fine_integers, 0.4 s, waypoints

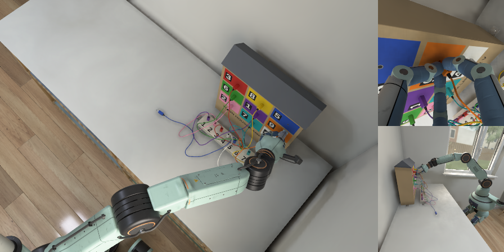R 705 -335 216, 83 -1 -56, -55 18 -81, 2, tips 0 -4 143, 12 4 145, -10 4 145. Base. Camera 191 -310 1284, 32 21 -92, 58 -81 1
70500,-33514,21591,-14546,17618,-7851,227,0,-424,14305,1153,385,14535,-1027,398,14515,0,0,0

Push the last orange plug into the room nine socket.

69761,-33349,21459,-14543,17618,-7838,1829,0,-1701,14437,1845,935,14570,-1771,964,14536,-10,1,0
